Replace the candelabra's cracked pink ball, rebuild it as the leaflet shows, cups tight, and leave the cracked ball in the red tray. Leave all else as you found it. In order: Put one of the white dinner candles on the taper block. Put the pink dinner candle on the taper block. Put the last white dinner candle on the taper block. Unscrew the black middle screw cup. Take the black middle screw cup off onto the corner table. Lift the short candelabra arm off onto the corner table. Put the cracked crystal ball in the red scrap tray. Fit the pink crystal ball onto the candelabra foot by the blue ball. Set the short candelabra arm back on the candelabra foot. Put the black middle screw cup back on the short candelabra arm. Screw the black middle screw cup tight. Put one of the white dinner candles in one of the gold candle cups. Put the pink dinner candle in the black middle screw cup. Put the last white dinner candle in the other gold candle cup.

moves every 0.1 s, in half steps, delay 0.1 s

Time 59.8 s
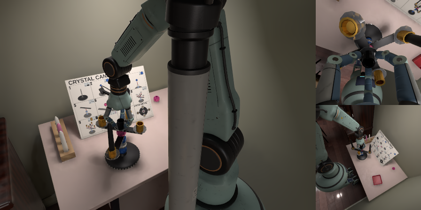C537 R473640404500600500594500535039t500472646i524513647m476514647e522516366

R500500500500564500500
R500500500500524500500
hold
hold
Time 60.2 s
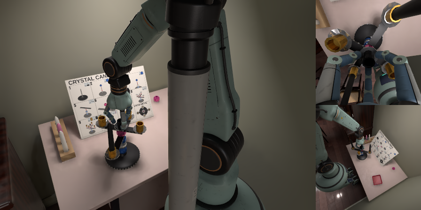C537 R473640404500600500599500487039t500472646i524513647m476514647e522516366

R500500500500498500500t500505500i495498500m504498500
hold
R500498500500498500500t500505500i495497500m504498500
Rt500505500i496498500m504498500
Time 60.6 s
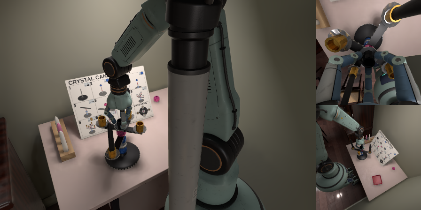C537 R473640404500600500599500487032t500476646i520512647m478512647e522516366

R500500500500498500500t500502500i497498499m503498499
R500500500500494500500t500506497i491494495m508495496
R501500498500476500500t500510495i486491492m513492493
R500500500500452500500m513493493
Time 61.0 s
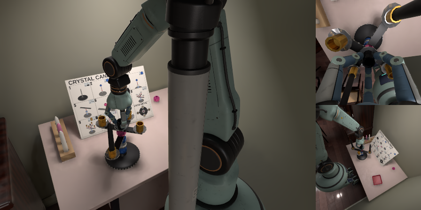C537 R473639404500600500600500490027t500479646i519511647m481511646e522516366

R500498500500424500500
R500498500500402500500t500510496i487491493m514494494
R500498500501392498500
R500498500501392498500t500511494i485490491m516493492
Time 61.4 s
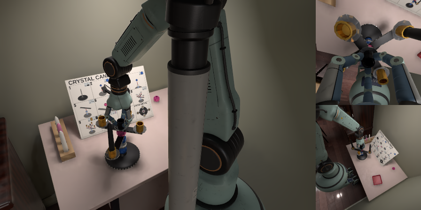C537 R473640404500600500591500542025t500479646i517511646m481510646e522516366

R500498500500392500500t500513494i483489490m518492491
R500498500500392500500t500514494i482488490m519491490
R500498500500390500500i483488490
R500498500501390498500m519492490
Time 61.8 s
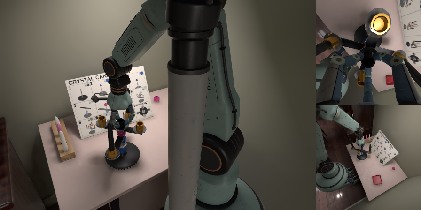C537 R473640404500600500532500595025t500480645i517511646m481510646e522516366

R500498500501392498500
R500498500500390500500
R500498500500392500500
R500498500500394500500
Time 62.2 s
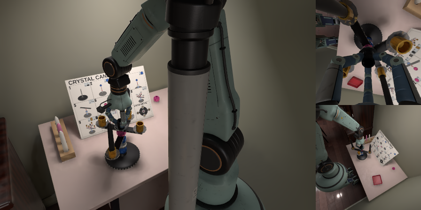C537 R473640403500600500452500588025t500480646i517511646m481510646e522516366

R500498500500392500500
R500498500502390501500
R500498500503390499500
R500498500501390498500
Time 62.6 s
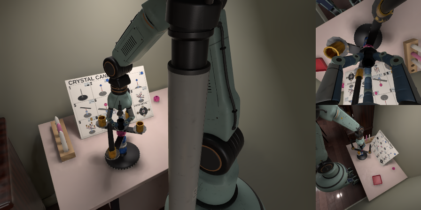C537 R473639403500600500403500525025t500480646i517511646m481510646e522516366

R499498502500390500500
R500498500500390500500
R498498499500390500500
R498498499501390498500
